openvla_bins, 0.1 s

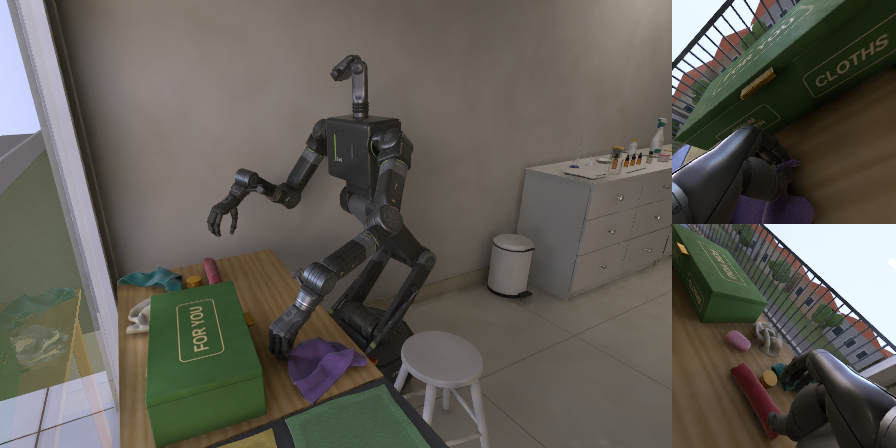R -413 30 1492, -10 97 22, -61 11 -79, 45, tips 15 17 124, 21 77 125, 4 77 126, -13 78 122, -27 79 110. L -136 343 1084, 2 94 35, 84 -20 50, 0, tips 17 -45 121, 21 -61 126, 4 -60 125, -13 -56 122, -28 -58 109. Base. Camera 1419, -1 -94 -35

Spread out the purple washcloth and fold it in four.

128 128 128 128 128 128 121 128 128 128 128 128 128 128 128 128 128 128 128 128 128 128 127 124 128 128 128 128 0 128 128 128 128 128 128 128 128 128 128 128 128 128 129 128 128 128 128
